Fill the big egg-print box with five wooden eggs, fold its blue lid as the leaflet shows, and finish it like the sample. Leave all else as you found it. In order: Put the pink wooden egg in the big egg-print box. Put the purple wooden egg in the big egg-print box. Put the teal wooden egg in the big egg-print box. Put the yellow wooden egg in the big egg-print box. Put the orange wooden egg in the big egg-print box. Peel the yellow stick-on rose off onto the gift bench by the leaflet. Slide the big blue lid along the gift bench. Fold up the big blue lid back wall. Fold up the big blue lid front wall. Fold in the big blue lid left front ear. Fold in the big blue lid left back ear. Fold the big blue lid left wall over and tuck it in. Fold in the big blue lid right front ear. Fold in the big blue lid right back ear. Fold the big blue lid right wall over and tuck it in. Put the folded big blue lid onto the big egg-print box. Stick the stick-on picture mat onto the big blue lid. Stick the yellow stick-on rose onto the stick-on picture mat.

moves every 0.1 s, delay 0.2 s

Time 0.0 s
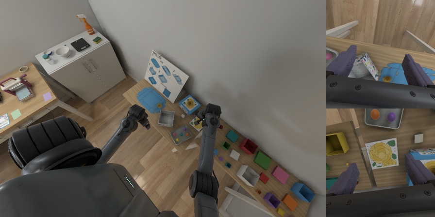C566 R568693309500600500430500571094e539631223 L465691307500600500429500571094e414644232

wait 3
Re506498500
hold
Re507497501
Re508496503
Re509495503
hold
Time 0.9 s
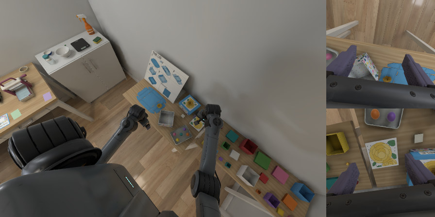C566 R568693309500600500430500571094e542631224 L465691307500600500429500571094e414644232

hold
hold
B500501500
B500507502
B500517505
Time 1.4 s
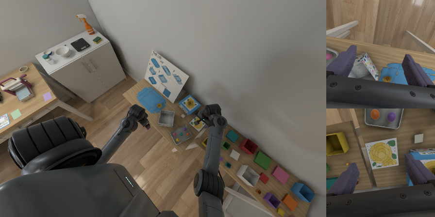C566 R568693309500600500430500571094e544629224 L465691307500600500429500571094e414644232

B500527508
B500536511
B501544514
B501551516
B502557517
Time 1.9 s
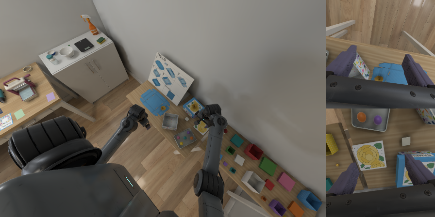C567 R567695307500600500429500571094e543631223 L464693304500600500429500570094e413646230

B503562519
B504565520
B505567520
B505567520
B505566520
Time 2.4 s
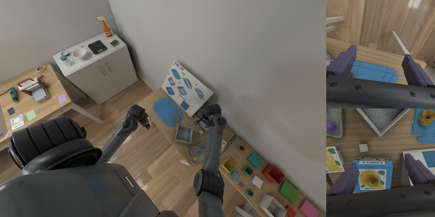C567 R566697312500600500429500570094e543633227 L463695308500600500428500570094e413648233

B504563520
B504559519
B504554517
B504548514
B504540512
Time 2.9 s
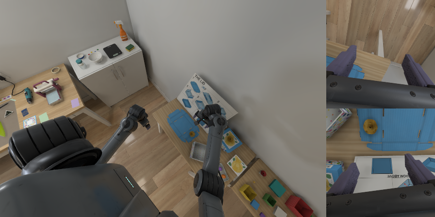C566 R565694313500600500429500570094e542630228 L462692310500600500429500570094e412645235

B503531510
B502522507
B501513504
hold
hold
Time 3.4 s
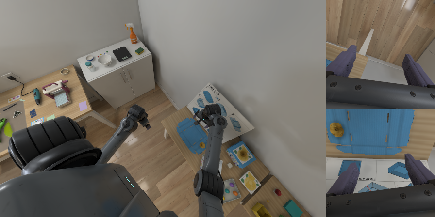C566 R567695306500600500430500571094e543631222 L464693304500600500430500571094e413646229

hold
hold
hold
hold
R505502483500496500490
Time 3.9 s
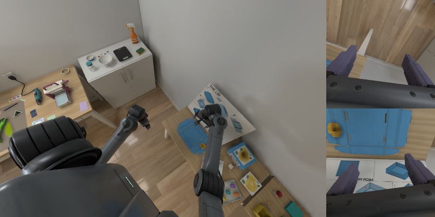C567 R569694307500600500429500571094e545630223 L466692304500600500429500570094e415645229

R509504466500491500485
R511507455500488500500
R513507454500488500479
R513507452500487500500
R513506451499487500495
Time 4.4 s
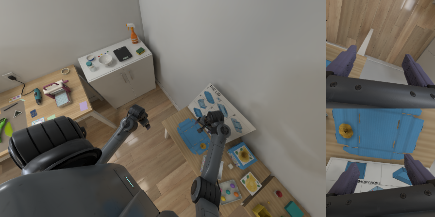C567 R572695295500600500422500562084e542638213 L466692304500600500429500570094e416645229

R513506452499487500500
R514507453500488500494
R513507452499488500500
R513506452499487500495
R513506453500487500500
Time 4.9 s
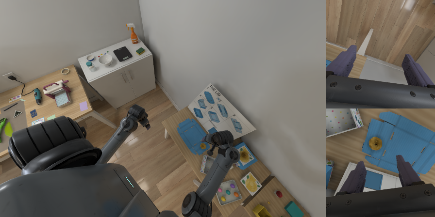C566 R581697267500600501409500542062e535645196 L467690303500600500429500571094e417643228

R512506456500488500500
R507504473499493500500
R502501492e497502490
Re499503486
Re499503487
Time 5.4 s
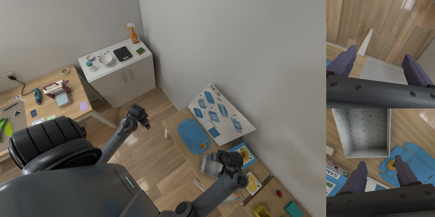C567 R586702246500600500402500521057e526650188 L466692304500600500429500570094e415645229

Re500502488
Re500502489
Re500501489
R500500500500500500494e501501490
R504502487500496500500e496501488
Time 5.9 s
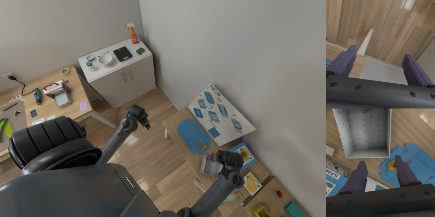C567 R586702246500600500402500521057e526651182 L466692304500600500429500570094e415645229

R509504467500491500489
R512506454500488500500
R513507452500487500494
R513506452500487500500
R513506452500488500497
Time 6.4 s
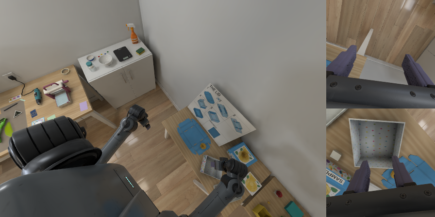C567 R590704231500600500400500507041e520652175 L466692304500600500429500570094e415645229

R513506452500488499500
R513506452500487499500
R511514457500488500500
R510525465500490500500
R507530476499494500500
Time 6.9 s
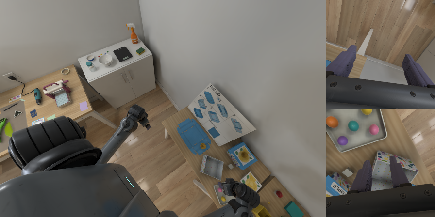C567 R596707207500600500401500485037e515651174 L466692304500600500429500570094e415645229

R503529489
R501520498
R500509500
hold
hold
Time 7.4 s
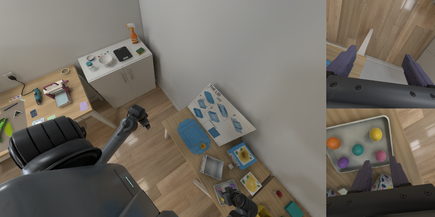C567 R599720196500600500403500476037e520652164 L466692304500600500429500570094e415645229

R500501500
R500509500
R501518500
R501522499
R501521499
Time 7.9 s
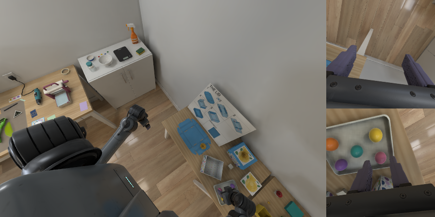C566 R601722194500600500403500476037e521650162 L467690303500600500429500571094e417643228

R501512500
R500503500
R500500501
R500500500500499500482
hold
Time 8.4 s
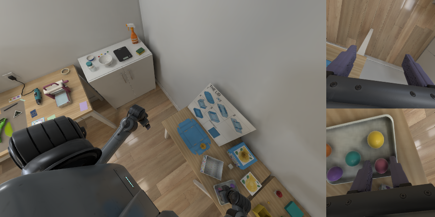C567 R600731196500600500403500476037e524651158 L466692304500600500429500570094e415645229

hold
hold
hold
hold
R500498500
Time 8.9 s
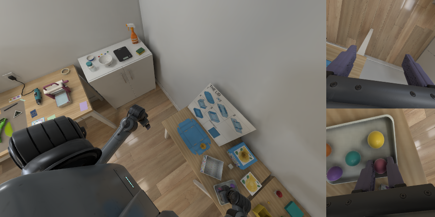C567 R600731196500600500403500475026e524651158 L466692304500600500429500570094e415645229

R500488500
R500476501500501500490
R500463503
R500457506500502500500
R499466518500508500500
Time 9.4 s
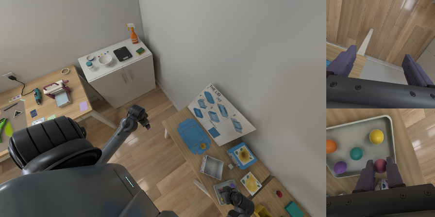C567 R600723196500600500403500476025e522651161 L466692304500600500429500570094e415645229

R498479532500514501500
R498490540499517501500
R498497543500517500500
R498500543500517500500
R498500543500518500500
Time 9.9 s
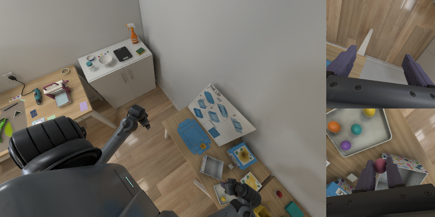C566 R600709209500600499400500498025e521651171 L467690303500600500429500571094e417643228

R498500543501518500500
R498501541501517500500
R498504533500514500500
R499506524500510499500
R500505512500505500500
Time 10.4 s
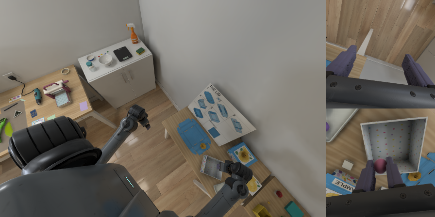C567 R598711235500600500405500532025e530651177 L466692304500600500429500570094e415645229

hold
hold
hold
R499510500
R500522500
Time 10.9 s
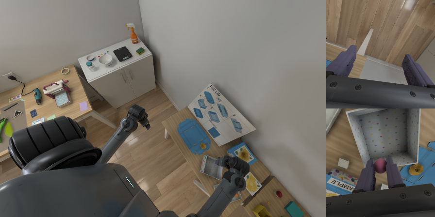C567 R598712238500600500407500536025e532651178 L466692304500600500429500570094e415645229

R500532500
R500537500
R500532500
R500521500501500499510
R501510500501500499509
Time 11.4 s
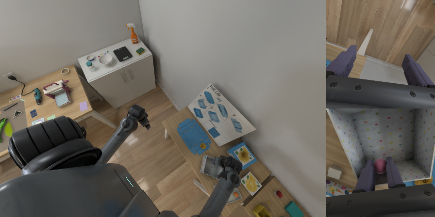C567 R598728238499600499407500536025e537651177 L466692304500600500429500570094e415645229

hold
hold
R499498500
R499489500
R500478500
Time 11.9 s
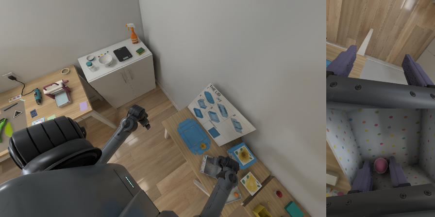C567 R598731238500600500407500536034e537650176 L466692304500600500429500570094e415645229

R501466500
R502460497500499500500
R508467487499494500500
R516478476499488501500
R521489468500485501500
